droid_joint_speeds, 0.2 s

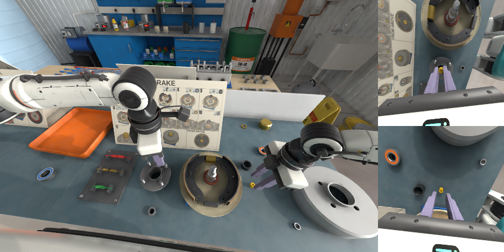R joints 104 61 -123 127 -93 62 -26, 345 -222 58, 0 14 -99, -100 -1 0, 32. L joints 91 39 -86 126 93 -94 15, 341 126 157, 0 1 -100, -95 -32 0, 15. Torso joints 367. Base. Head 6 47. Camera 149 9 536, 68 7 -73, 11 -99 0

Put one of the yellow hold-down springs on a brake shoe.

[-0.11, 0.01, 0.10, 0.00, -0.04, 0.04, 0.02, 0.75, 0.00, -0.82, -0.04, -0.35, -0.04, 0.02, -0.19, 1.00, 0.001, 0.000, 0.000, 0.00, 0.00, 0.00]
